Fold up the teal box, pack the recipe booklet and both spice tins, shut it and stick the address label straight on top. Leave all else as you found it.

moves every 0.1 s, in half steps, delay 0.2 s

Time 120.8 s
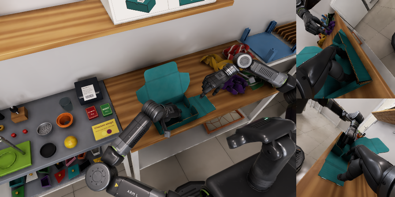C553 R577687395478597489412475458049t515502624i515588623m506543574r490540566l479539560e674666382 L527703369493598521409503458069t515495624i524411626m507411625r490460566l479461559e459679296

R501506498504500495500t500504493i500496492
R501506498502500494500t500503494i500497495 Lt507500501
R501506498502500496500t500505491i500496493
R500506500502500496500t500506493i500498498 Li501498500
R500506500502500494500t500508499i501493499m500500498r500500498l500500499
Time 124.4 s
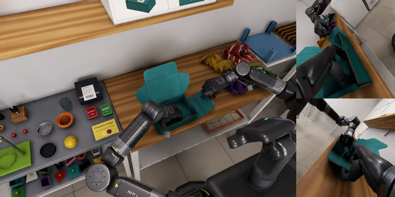C553 R576694395454586479422450463025t516520605i516577607m506544574r490540566l478539560e680678379 L528703369494598521409503458071t513498624i523412625m506412625r490460565l478461558e459679296

R451446477498500504500t499498500e463508519 Lt502495501i501501500
R443450471508500482500t500498500e451464529 Lt502496501i501501500m500499500
R436454468515500471500t500497500e438438532
R430466465514500469500e430434531
R427476466515500470500t501498500e425434527 Lr500500501l500500501
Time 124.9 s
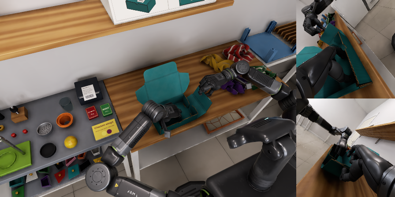C553 R565682390451584476424445464026t515519606i516577607m506544574r490540566l478539560e671676383 L528703369493598521409503458071t513498624i523412625m506412625r490459563l479461557e459679296

R426490464515500470500t501498500e421438522 Lt502497500
R427500466515500471500e417442516
R433506469513500475500t500498500e424454511
R455508478509500484500e450470505 Li501500501
Lt502497501
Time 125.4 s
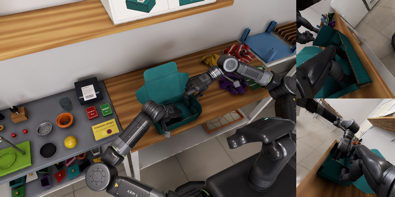C553 R549678382474596487414471459028t516517607i516577607m506544574r490540566l478539560e651661388 L528703369493598521409503458072t513498624i523411625m506412625r490459564l479461558e459679296

hold
Lr500500501l500500501
hold
hold
R535492515494500508500 Lt502496500
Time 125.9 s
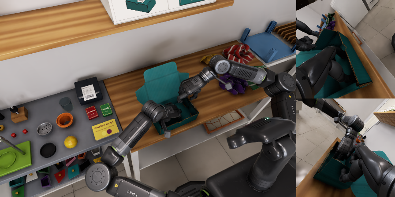C553 R545679380478597490412476458029t516516607i516577607m506544574r490540566l478539560e649659389 L528703369494598521409503458071t513498624i523411625m506412625r490459565l479461559e459679296

R567484531489500519500t500500499 Li501501500r500500499l500500499
R588482543486500527500
R585488539487500531500e588550479
R578494536485500530500
R574498534484500532500 Li501501500
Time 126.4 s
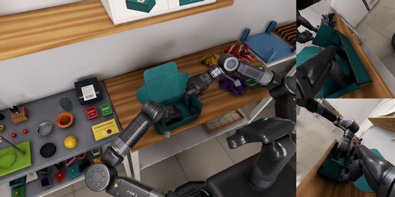C553 R557677386466593484416462460029t516517607i516577607m506544574r490540566l478539560e664668386 L527703369493598521409503458071t513498624i523411625m506412625r490459565l478461558e459679296

R573504534484500532500t501500500 Lt502497501
R572508535485500530500t500499500
R577514538485500529500t500499500e544564469
R577518538488500523500t499500500e535568469 Li501500501
R553516523494500515500e519548480 Ll501500501
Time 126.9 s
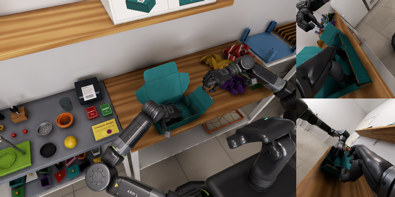C553 R574677394443577473430437467029t516517607i516577607m506544574r490540566l478539560e679682379 L528703369493598521409503458072t513498624i523411625m506412625r490459564l478461558e459679296

R520508509 Lr500500501
R500500500500498500500
Lt502496500
Lt502495500i501501500r500500499l500500499
Rt501500501i500501502m500500501 Lm500501500r500500498
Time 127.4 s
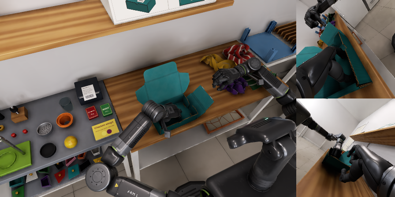C553 R583679398436571470436429470029t516517607i516577607m506544574r490540566l478539560e682688376 L528703369494598521409503458071t513498624i523412625m506412625r490459565l479461559e459679296

Rt502496508i500507510m499501511 Ll500500498
Rt503487515i502518517m499510532 Lt502495501
Rt499477515i505525513m499539546
Rt498477509i507519506m501559538
Rt498485502i504507501m501544519
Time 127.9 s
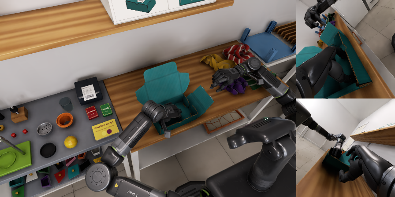C553 R583679398436571470436429470056t518504621i518596624m505554607r490540566l478539560e682688376 L528703369493598521409503458071t513498624i523411625m506412625r491459563l479461557e459679296

Ri503502500m501526502
Rt499497499m501511499
hold
Rm500504500
Li501501500m500499500
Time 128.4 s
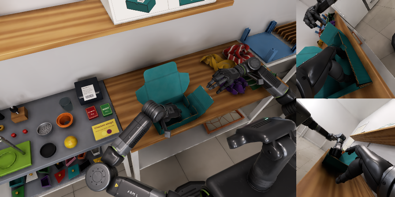C553 R583679398436571470436429470096t515488623i523606624m507605625r490540566l478539560e682688376 L528703369493598521409503458071t513498624i523411625m506412625r491459563l479461557e459679296

Lt502496500
Li501500500l500500501
hold
Lr500500501
Lt502497501
hold
Ll500500501
R500500500t500502501i500498501m500498500
R506502502
R511506505t500505501i500496501m500495500e502512496
R513506506502500501500t500506502i500498501m500499501e500516496 Lr500500501
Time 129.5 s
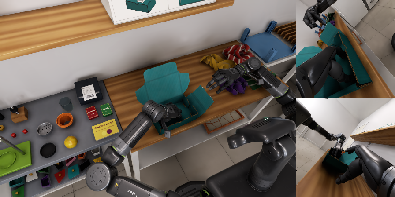C553 R584679398436571470436429470096t515489623i523604625m506605625r490540566l478539560e682688376 L528703369493598521409502458072t513498624i523411625m506412625r491459564l479461559e459679296

R511508505t500513503i500495502m500496501r500500499l501500498e499516497
R508506506t500503500i500497500m500496500r499500500l501500500e499512497
R508508506501500498500t500504501m500497500r500500499l500500499e502512496
R507504503503500499500t500494499i501505499m500500499r500500501l500500501
R507508503t500500499i501502498m500496500
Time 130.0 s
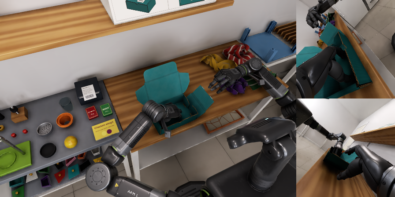C553 R587681400436571471436429469084t515498625i523596627m506599626r490540566l479539559e682692375 L528703369493598521409502458072t513498624i523411625m506412625r491459565l479461559e459679296

R506506502t500500499i501496498
R505506504t500506499i500493499m500495500
R506506502502500501500t500503499i500497499m500495500
R506506502t500506500i500495500m500495500
R504506502t500505500i500495500m500495500
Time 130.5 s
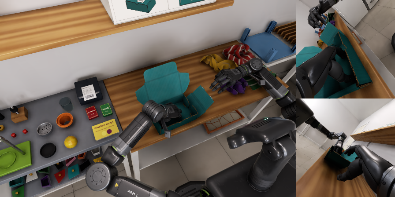C553 R588683401436571472436430468077t515501624i524592625m506594625r490540566l479539560e683692374 L528703369493598521409502458072t513498624i523411625m506412625r491459565l479461559e459679296

R502506501503500499500t500506500i500494500m500495500
R502508501i500495500m500495500
R502506501t500505500i500495500m500495500
R500506500t500505500i500495500m500495500
R500506500502500501500t500505500i500495500m500495500
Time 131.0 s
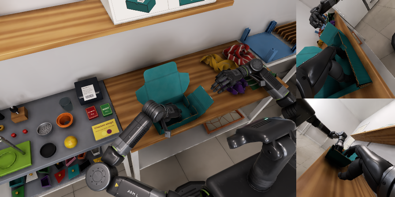C553 R589685402436572473436430467063t515507624i524584625m506586625r490540566l479539560e683693374 L528703369493598521409502458072t513498624i523411625m506412625r491459565l479461559e459679296

R498506499t500505500i500495500m500495500
R494510498t500504500i500495500m500495500
R482522490t500504500m500495500
R468530484t500502500i500499500m500499500
R455524478t501510499i500495499m500495499r500500498l500500498
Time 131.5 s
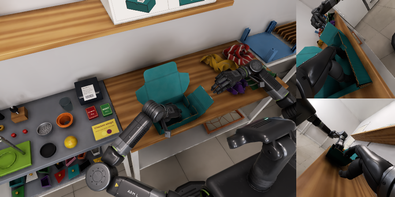C553 R588688401436572473436430466048t515514624i524577625m506578625r490540566l479539560e683694373 L528703369493598521409502458072t513498624i523411625m506412625r491459565l479461559e459679296

R448506475502500501500t501510499
R448480475t500505500i500498500m500497500l500500499e480494515
R448462475t499495501i500505501m500504501r500500501l500500501
R448458475t499490501i500507501m500506501
R442468473501500498500t500493500i500504500
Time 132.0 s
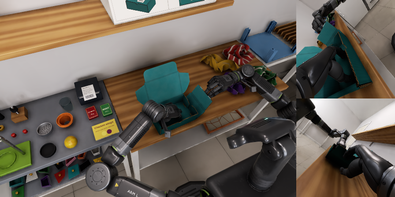C553 R577688396436572474437431466038t515522624i524574625m506575625r490540565l478539559e679695376 L528703369493598521409502458072t513498624i523411625m506412625r491459565l479461559e459679296

R438476471t500494500i500504500m500506500
R437488470502502496500i500503500m500505500
R435498468503502493500m501505500
R437512469506502485500i500501500m500502500e463480521
R445526472512500477500m500499500e464468522
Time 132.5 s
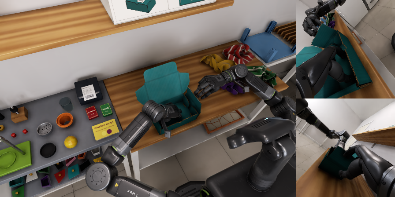C553 R562683389438574475434433466055t515512625i524581625m506583625r490540566l478539559e670694381 L528703369493598521409502458072t513498624i523411625m506412625r491459565l479461559e459679296

R453536478515502470500t500503500i500498500m500495500
R462538482517502466500t500506500i500497500m500498500l501500500
R473534486518502464500t501514499i499494500m500495499r500501498l501500498
R484526491518502464500t502524495i499488498m500490497r500500497
R490518493518502464500t502521495i499488498m500489497l501500497
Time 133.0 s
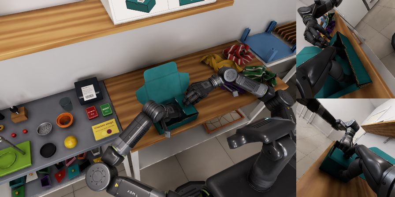C553 R552691384458589485420455460046t515518624i524578625m506580625r490540565l479539559e661685386 L528703369493598521409502458071t513498624i523411625m506412625r491459565l479461559e459679296

R491522496517502466500t501513497i499492499m500495499r500500497
R491522496515502470500t501505499i500499500m500502501r500500497l500500498
R493524495513502471500t501504500r500501498l500501498e473464508
R497524497510502476500t501505500m500502501
R502522501507500483500t501510499i500495500m500496500
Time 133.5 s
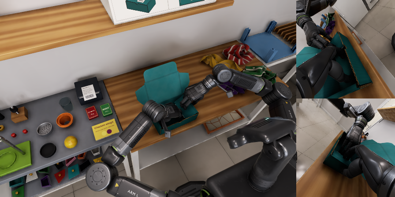C553 R552696384483599498411484457035t515524623i523573624m506574624r490540561l479539555e653675389 L528703369493598521409503458072t513498624i523412625m506412625r491459565l479461559e459679296

R504516502504500491500i500494500
R504510502t501510498i500493499m500495499
R501506498501500498500t500511498i500493499m500495499
Rt501512497i500493499m500495499r500501499
Rt501512497i499493499m500495499
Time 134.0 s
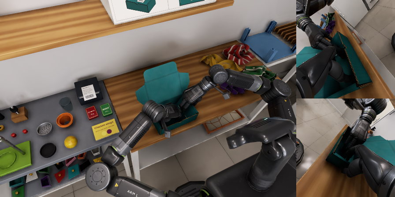C553 R553699385492600502410493457026t515529623i523569624m506569624r490541561l479540555e651672390 L528703369493598521409502458071t513498624i523411625m506412625r491459565l479461559e459679296

Rt501514497i499493499l500500499
Rt501515496i499493498m500496499r499501498
Ri499493499l500501498
Rt502518495i499493498m499496499r500501498
R498502499t502518494i499493498m499496499
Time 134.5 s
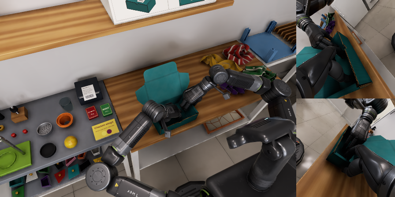C553 R554699385492600503410494458019t515531623i523564624m506565623r490542559l478541553e652672389 L528703369493598521409502458072t513498624i523412625m506412625r491459565l479461559e459679296

Rt502520494i500492498m500495499r500500499
R498502499498500499500t502521493i499491498m500494499
R500502500t502522492i499490497m500493498
Rt502523492i499489497
R502504501500500500500t503523491i499488496m500492497
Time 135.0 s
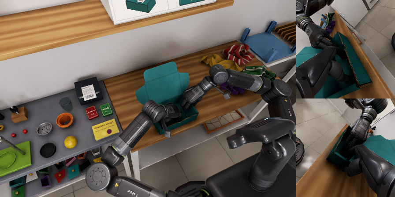C553 R554699385493600502410494458017t515532623i523564625m506564624r490542557l478541552e652672389 L528703369493598521409502458072t513498624i523411625m506412625r491459565l479461559e459679296

Rt503524491l500500499
R502504501t503525490i498487496m499491496r500501499
R503502499497498503500
R504500500495498507500t503526489m499490496
R504498502495498511500
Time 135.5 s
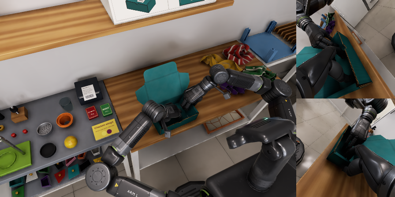C553 R554699385492600502410494458016t515533623i523564625m506564623r490543557l478541552e652672389 L528703369493598521409502458071t513498624i523411625m506412625r491459565l479461559e459679296

R502496501495500511500i498486495r500500499l500501499
R502494501496500509500
Rt503524490
hold
R498496499500500500500
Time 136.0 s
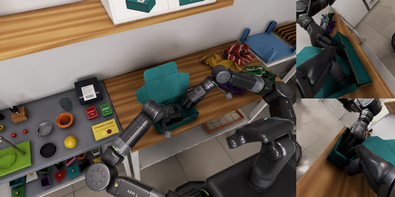C553 R555699385485599499411486458015t515535623i523564625m506564624r490543556l478542551e655675389 L528703369493598521409502458071t513498624i523411625m506412625r491459565l479461559e459679296

hold
R498496499499500502500t503526490i498483495m500486495
R500494500497500507500
R500494500495500511500
R502494501495500511500
R501494498495498511500
R499492497495498511500
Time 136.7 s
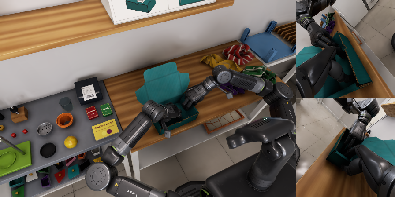C553 R555698385481598497411482458011t515535623i523560625m507561624r490543556l478542551e657677388 L528703369493598521409502458072t513498624i523411625m506412625r491459565l479461559e459679296

R497492497494500508500t503527488i499488496m499490496
R497492497498500506500t503528488m499491496
R497492497498500504500t503528487
hold
hold
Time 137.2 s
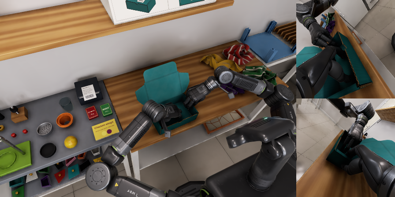C553 R555698386475597494413475458004t515537623i523556624m506557623r490543556l478542551e659680388 L528703369493598521409502458072t513498624i523412625m506412625r491459565l479461559e459679296

R495500496505500489500t502525489i498491496m499492496
R493506495510500476500t501521492i499493497m500494497
R493516495512500472500t501517493i499494497m500495497e468464508
R495524496510502478500t501515494i499495498m500496498
R497530497507502483500t501514495i499496499m500497499
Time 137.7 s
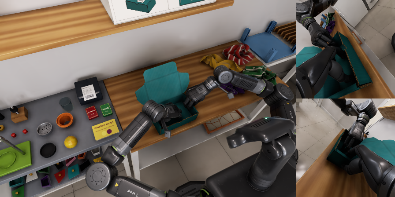C553 R555698385484599498411484457004t515537623i523556624m506557623r490543556l478542551e655675389 L528703369493598521409502458072t513498624i523412625m506412625r491459565l479461559e459679296

R496534498506500487500t501512496m500497499
R496538498503500488500t502513496m500498500
R496542498500500489500t502513496
R499540497499498491500t502513496
Rt502513496
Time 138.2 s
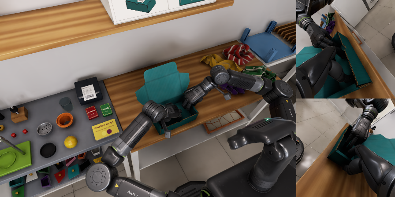C553 R555700385493600505409495458005t514537623i523556624m506557623r490543554l478542550e653672389 L528704369493598521410502458072t512498624i522411625m506412625r491459565l479461559e459679296

Rt502513496i500497499
hold
R501538498494500493500t502513496
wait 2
R501540498t501510497i499498499m499500500
R501542498t501508497i500499499m500501500
Rt501507498
Rt501507498i500501500m500502500
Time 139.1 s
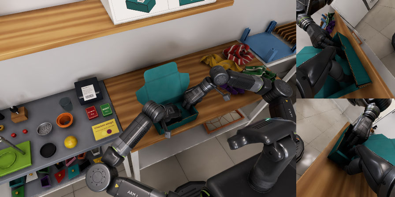C553 R554700385493600507409497458006t515535624i523556624m506557623r490543553l478542550e652672389 L528704369493598521410502457072t512498624i522411625m506412625r491459565l479461559e459679296

Rt501507499m500502501l501499501
Rt501506499r500500504
hold
Rl501500501
Rt501507498r499499504l501500502
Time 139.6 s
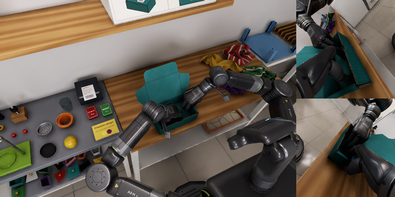C553 R554701385494600507410497457010t515533624i523557624m506559624r490543553l478541551e652672389 L528704369493598521410502457071t512497624i522411625m506412625r491459565l479461559e459679296

Rr499499505
Rt501507498
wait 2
R504526502r500499503
R504516502t501503499i501504501m500503500r500498504l500500502
R504504502t501496500i501509502m500507501r500498507l501498505
R502492501t501497500i501506501m500503501r500499508l501499503
